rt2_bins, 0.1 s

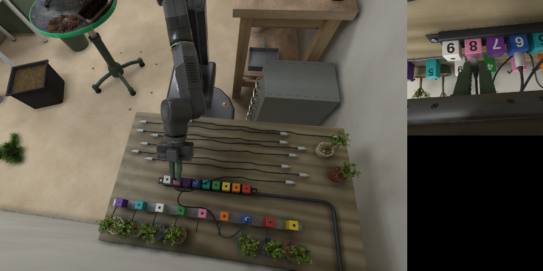R 646 66 65, 73 0 -69, 1 100 1, 11. Base. Camera 785 221 740, -40 -11 -91, -11 99 -7

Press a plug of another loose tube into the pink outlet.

0 128 128 128 128 128 128 255 128 128 128
